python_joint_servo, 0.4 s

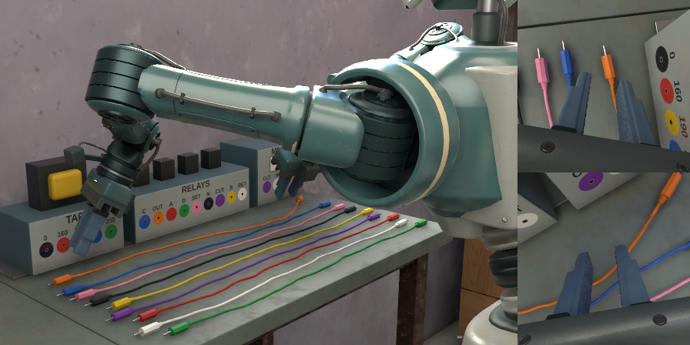R joints 105 34 -122 107 -123 64 -78, 543 -173 837, 55 -13 -83, -28 -96 -3, 23. L joints 105 38 -124 88 -104 81 -59, 551 331 847, 17 48 -86, 94 -35 0, 25. Torso joints 306. Base. Camera -443 943 1253, 67 -70 -24, -72 -69 0
right.servo_j([1.825, 0.594, -2.128, 1.865, -2.142, 1.125, -1.366])
right.gripper.move(0.023)
left.servo_j([1.841, 0.665, -2.161, 1.527, -1.815, 1.415, -1.037])
left.gripper.move(0.025)
torso.move(0.306)
base.move(0.000, 0.000, 0.000)

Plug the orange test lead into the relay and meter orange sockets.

right.servo_j([1.816, 0.600, -2.092, 1.724, -1.978, 1.300, -1.196])
